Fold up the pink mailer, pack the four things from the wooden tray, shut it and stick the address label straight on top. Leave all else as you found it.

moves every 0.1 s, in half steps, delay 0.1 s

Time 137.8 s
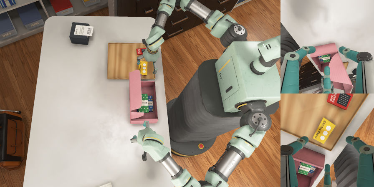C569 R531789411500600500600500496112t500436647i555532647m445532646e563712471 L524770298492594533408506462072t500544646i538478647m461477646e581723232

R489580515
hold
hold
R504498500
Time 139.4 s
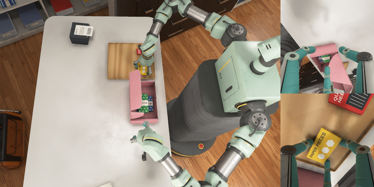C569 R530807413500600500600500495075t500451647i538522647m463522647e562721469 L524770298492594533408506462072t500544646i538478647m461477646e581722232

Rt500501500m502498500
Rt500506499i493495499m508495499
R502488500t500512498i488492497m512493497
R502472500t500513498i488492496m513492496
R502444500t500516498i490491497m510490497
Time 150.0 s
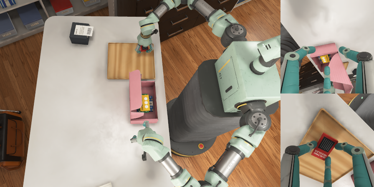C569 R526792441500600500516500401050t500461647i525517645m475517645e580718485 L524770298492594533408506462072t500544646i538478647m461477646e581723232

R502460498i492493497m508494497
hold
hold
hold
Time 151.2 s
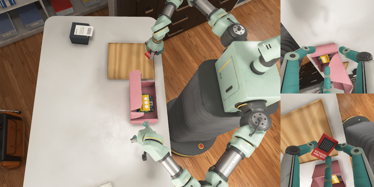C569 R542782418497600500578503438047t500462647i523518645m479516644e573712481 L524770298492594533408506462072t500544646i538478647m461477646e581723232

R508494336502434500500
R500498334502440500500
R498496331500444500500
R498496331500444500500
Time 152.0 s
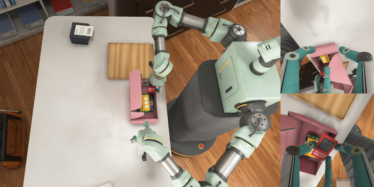C569 R539782364497600500600503499047t500461647i523517644m479516644e543710433 L524770298492594533408506462072t500544646i538478647m461477646e581723232

R450580412m500493499
R465594451
R481572483
R494538498
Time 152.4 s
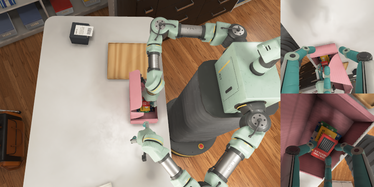C569 R532795352498600501600502505047t500461647i523517644m479516644e541718419 L524770298492594533408506462072t500544646i538478647m461477646e581723232

R500518502
Rm499493499
R502504502
hold
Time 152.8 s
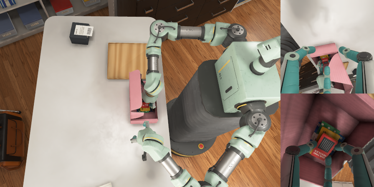C569 R532797351497600500600503505047t500461647i523517644m479516644e541720419 L524770298492594533408506462072t500544646i538478647m461477646e581723232

hold
hold
Ri498488498m498493500
hold
hold
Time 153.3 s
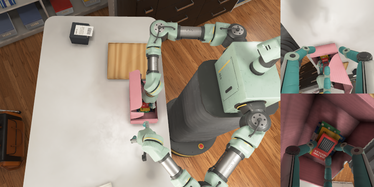C569 R532798352497600500600503505047t500461647i523517645m478516644e541720419 L524770298492594533408506462072t500544646i538478647m461477646e581723232

hold
R504498504
hold
hold
R502496504
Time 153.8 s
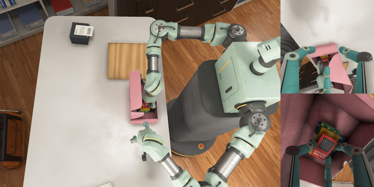C569 R532798352497600500600503505047t500461647i523517645m478516644e541720420 L524770298492594533408506462072t500544646i538478647m461477646e581723232

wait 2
R502494502t500511497i498491498m498494500
R502492502t500504499i499497499m499498500
Rt500499500i501500500m499500500
Rt500498500i502501500m498501500
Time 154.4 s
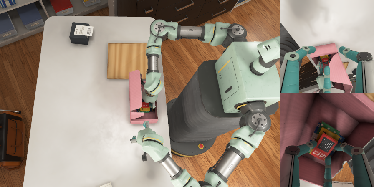C569 R532797352497600500600503505049t500459647i523518645m478516645e541720420 L524770298492594533408506462072t500544646i538478647m461477646e581723232

Rt500498500i504501500m497502500
Rt500497500i504502500m496502500
Rt500494500i511504501m488505501
Rt500497500i510503502m488504502
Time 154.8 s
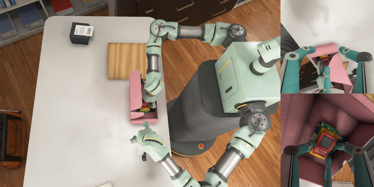C569 R532797352497600500600503505060t500455647i529520645m473519645e541720420 L524770298492594533408506462072t500544646i538478647m461477646e581723232

Rt500501499i508502501
Rt500503500i504501501m495501501
R508468503t500501500i503501500m496501500
R516418503i503501500
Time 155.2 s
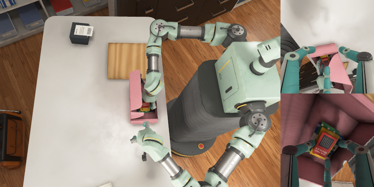C569 R532796352497600500600503505071t500456647i537522646m463522647e541719420 L524770298492594533408506462072t500544646i538478647m461477646e581723232

R532370502
R554350504
R562342504
R554340506
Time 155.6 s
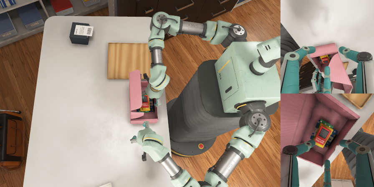C569 R539774352496600500600504505074t500455647i539523646m461523646e541705422 L524770298492594533408506462072t500544646i538478647m461477646e581723232

R536334505500500500500
R522330504
R496340502
R460358501
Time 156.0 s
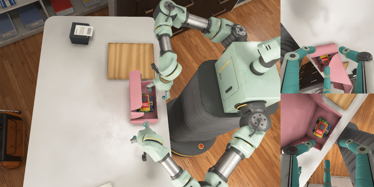C569 R543747352496600500600504505074t500455647i539523646m461523646e545686423 L524770298492594533408506462072t500544646i538478647m461477646e581723232

R418396498500500500500
R378442495
R352488493500500502500
R342522495
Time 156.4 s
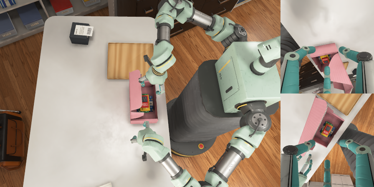C569 R526734351497600500600503505074t500455647i539523646m461523646e547678419 L524770298492594533408506462072t500544646i538478647m461477646e581723232

R368532499500500504500
R420524502
R466510504
hold
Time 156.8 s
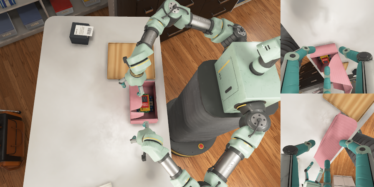C569 R508738351496600500600504505074t500455647i539523646m461523646e545682413 L524770298492594533408506462072t500544646i538478647m461477646e581723232

hold
hold
hold
hold
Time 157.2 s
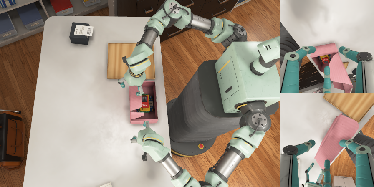C569 R508739351495600499600505505074t500455647i539523646m461523646e545682413 L524770298492594533408506462072t500544646i538478647m461477646e581723232

hold
R502498502
R504498502
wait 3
R502522502 L466514528490510501500t500496500i496502500m503502500
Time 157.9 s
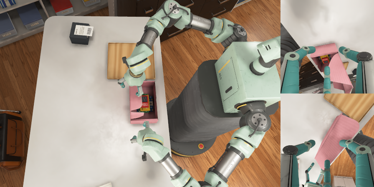C569 R508739351495600500600505505074t500455647i539523646m461523646e545682413 L524770298492594533408506462072t500544646i538478647m461477646e581723232

R506542502500500498500 L428530553478520502500t500488500i490506500m510506500
R524550506501500490500 L396544577468530502500m510506500
R544542507501500482500 L386546584464532499500t500494499i492505498m509505498
R562536508502500476500 L386548586464532499500t500498500i498501500m502501500
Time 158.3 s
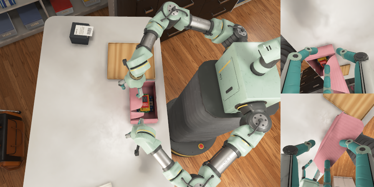C569 R510745351498600500600502505074t500455647i539522646m461523646e544686414 L512776305495597523404502472052t500533646i530483647m470482646e565721248

R572534505502498474500 L394548585466532498500t500495499i493504498m506504498
R572536505500500474500 L411556592470530498500t500486496i484509494m516510494
R568536505500500476500 L433562599476524498500t500480493i476514489m524514489
R564536505 L466574608484516501500t500505502i506496503m494497503
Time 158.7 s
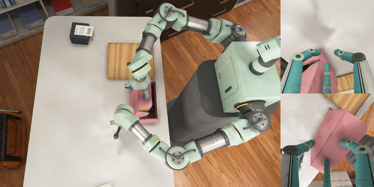C569 R521751351512599501599488505074t500455647i539522646m461521646e543691416 L495785319500600505401501489027t500523644i518490642m482490642e550720277

R562538504 L494576608m486492506
R562540504 L510558579
R562544502i500501501 L513530545t500505501
R560546502500500506500 L517508519
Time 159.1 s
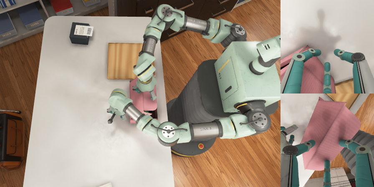C569 R531758352517599501598483505073t500455647i539522646m461522646e542696419 L492796335500600500400500494045t500531647i526485647m474485646e548726293

R556546500499500512500 L523500514
R540532501 L529498516
R524518502500500506500i500499500 L531496518
R508504501 L523496514
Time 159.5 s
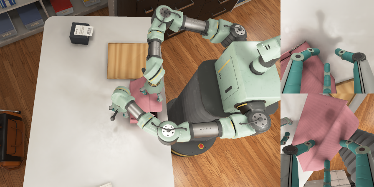C569 R539764353512599500599488505074t500455647i539524647m461522646e542699422 L496797338500600500400500494047t500532647i527484647m473484646e548726291

hold
L506498500
hold
Ri500498500
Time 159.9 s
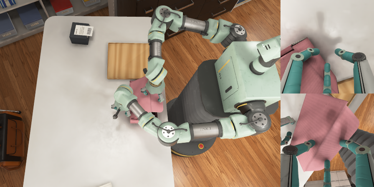C569 R539765353511599501599488505074t500455647i539523647m461522646e542700422 L498797339500600500400500494047t500532647i527484647m473484646e548726291

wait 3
L504496498
hold
Ri500498499
hold
hold
R514516503500502528500 L506496502
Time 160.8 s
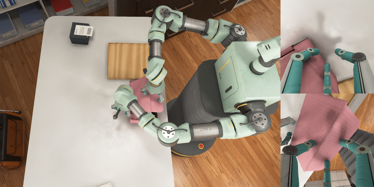C569 R539765353511599501599489505074t500455647i539522646m461522646e542699421 L498797339500600500400500494047t500532647i527484647m473484646e549726290

R526532504498502554500 L508496503
R532544504497502570500 L512496503
R530544502495500568500i500500501 L512496503500502500500
R524544500495500564500i500501501 L512498503
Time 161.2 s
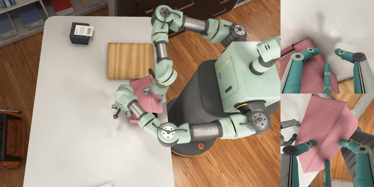C569 R541770353484599500599516504074t500455647i539521646m460523646e542699420 L499797339500600500400500494047t500532647i527484647m473484646e549726290

R516542499496500556500 L510498503
R498534498498500532500 L510498503
R482524497498500506500 L512498503
R472516498499500484500
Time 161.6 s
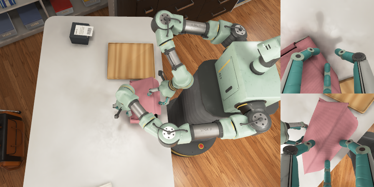C569 R542776353458591499591542504075t500455647i540523647m461523646e541700414 L500797340500600500400500495047t500532647i528486647m472485646e549726289

R466512500500500472500i499499500
R466508500501500464500 Lm500498500
R466508500501500464500m500498501 Li499496500m499497501
R480512499499500482500i499497500m500497501
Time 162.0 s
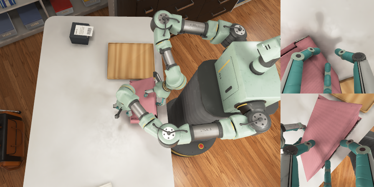C569 R538779353472596500596528504076t500455647i540524647m461525646e541704420 L500796340500600500400500495046t500532647i528486647m473486646e549726289

R494518500498500502500 Li499495500m499496501
R504524500499500520500i499496500m501496500 Li499495499
R508526501498500524500m501495500 Li499495499m499496500
R506518498499500520500 Li500495500m499496500
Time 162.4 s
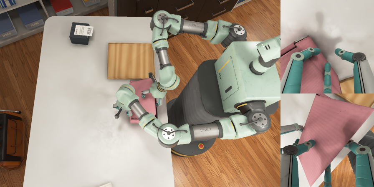C569 R536782353472596499596528504075t500455647i539524647m461524647e541706419 L500796340500600500400500495046t500532647i527485646m473485647e549726289

R508510501499500510500i498496500m500495500
R524508502500500500500 L502500502i501495501m499495500
R542510503501500490500 L498500502i501495501
R544510501502500478500 L494500502
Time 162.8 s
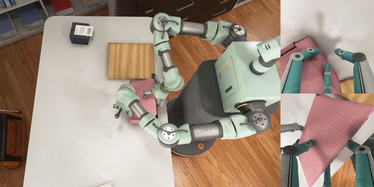C569 R538784353467594499594533504076t500452647i539522647m461522647e540707418 L500797340500600500400500495048t500532647i527483646m473483647e549726290

R536508501502500468500t500503499i497498499m502497499 L492498501i500499500m499500500
R524506502501500460500t500509499i492495498m509495498 Li500503500m500503500
R516508501501500458500 L494494500
R514512501501500462500i495496499m506496499 L482484499i500503500
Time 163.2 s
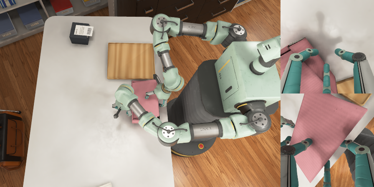C569 R544786353483598500598517504073t500449646i535521646m465521646e541710420 L498797340500600500400500495049t500532647i528482647m472483647e548726291

R514518499500500468500t500511499i496497499m504497499 L466470496
R512522499500500478500t500511499i496497499m504497499 L467444480
R508520501t500509499i496497499m504497499 L477426464
R506514500t500496501i509505502m491505502 L491436463
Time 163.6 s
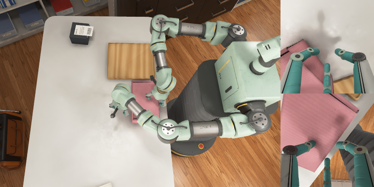C569 R546789353499600500600501504056t500460646i529517645m470517645e541714421 L493792339500600500400500495048t500532647i528484647m472484647e548721293

R504502500t500492501
R504480500t500490502
R500460500t500491502
R498458500t500496501
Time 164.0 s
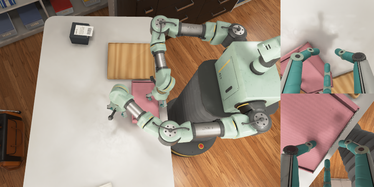C569 R547789353500600500600500504074t500454647i538522647m462522647e541713421 L493786335500600500400500495048t500532647i528484647m472484647e548719290

Rt500501500
R504486500t500503499
hold
hold
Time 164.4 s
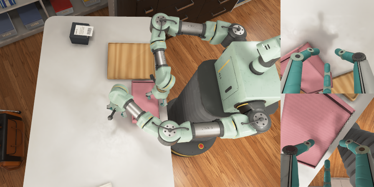C569 R546785353500600500600500504074t500454647i539522647m461522647e541711422 L492786335500600500400500495048t500532647i528484647m472484647e548719290

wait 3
R502498498
L504496500
hold
hold
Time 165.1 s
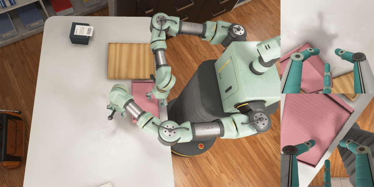C569 R546784353500600500600500504074t500455646i539522647m461522647e541711421 L492786335500600500400500495048t500532647i528484647m472484647e548718290

hold
R502488500t500504500i496498500m504498500 L504484500t500496500i496502500m503502500
R502482500t500512500i489494500m511494500 L504474500t500495500m504503500
R502480500t500512500 L504472500t500495500i495503500m504503500
Rt500512500i489494500m511493500 Lt500495500i496503500m504502500
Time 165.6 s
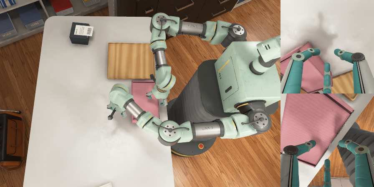C569 R546783353500600500600500504059t500463647i533519647m467519647e541710421 L492783335500600500400500495041t500528647i525486647m475486647e547717290

Rt500509500i492495500m508495500 Lt500499500i499501500m501500500
Rt500507498i490494497m510494497 Lt500493497i491505496m509505496
Rt500502500i497498500m503498500 Lt500499500i498501500m502501500
Rt500505498i493496497m507496497 Lt500495499i493503498m506504498
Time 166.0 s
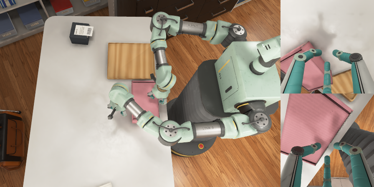C569 R546782353500600500600500504034t500474646i521512646m479512646e541709422 L492782335500600500400500495028t500522645i519489645m481489645e547716290

Rt500514495i483490492m518490492 Lt500491497i488507495m511507495
R504498500t500501500i498499499m502499499 Lt500502501i503498501m498499501 B502497500
Rt500506498i491495496m509495496 B509487500
Rt500494504i510505505m490506505 B517474500
